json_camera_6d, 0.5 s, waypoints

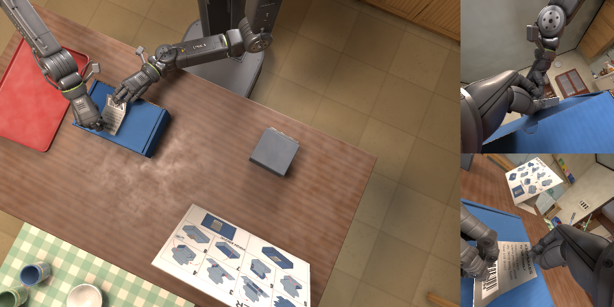R -382 -90 951, 7 32 95, 36 88 -32, 0, tips 11 37 102, 20 40 105, 4 42 105, -8 35 51, -18 33 46. L -348 -167 972, -71 61 36, 16 -36 92, 0, tips 13 -35 104, 20 -42 105, 5 -46 105, -8 -36 47, -18 -35 43. Base. Camera 1047, 1 -13 -99
{"right": {"position": [-0.382, -0.090, 0.951], "rotation": [0.931, -0.361, 0.053, 0.358, 0.877, -0.320], "gripper": 0.000, "thumb": [0.011, 0.037, 0.102], "index": [0.020, 0.040, 0.105], "middle": [0.004, 0.042, 0.105], "ring": [-0.008, 0.035, 0.051], "little": [-0.018, 0.033, 0.046]}, "left": {"position": [-0.348, -0.167, 0.972], "rotation": [-0.686, -0.710, -0.159, 0.158, -0.358, 0.920], "gripper": 0.000, "thumb": [0.013, -0.035, 0.104], "index": [0.020, -0.042, 0.105], "middle": [0.005, -0.046, 0.105], "ring": [-0.008, -0.036, 0.047], "little": [-0.018, -0.035, 0.043]}, "base": [0.000, 0.000, 0.000]}

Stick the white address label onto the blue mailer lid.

{"right": {"position": [-0.383, -0.089, 0.966], "rotation": [0.931, -0.361, 0.051, 0.357, 0.877, -0.322], "gripper": 0.000, "thumb": [0.011, 0.039, 0.102], "index": [0.021, 0.041, 0.105], "middle": [0.004, 0.041, 0.105], "ring": [-0.008, 0.034, 0.051], "little": [-0.018, 0.033, 0.046]}, "left": {"position": [-0.351, -0.166, 0.972], "rotation": [-0.686, -0.710, -0.159, 0.158, -0.358, 0.920], "gripper": 0.000, "thumb": [0.019, -0.062, 0.090], "index": [0.016, -0.027, 0.097], "middle": [0.004, -0.034, 0.099], "ring": [-0.008, -0.034, 0.049], "little": [-0.018, -0.034, 0.044]}, "base": [0.000, 0.000, -0.001]}
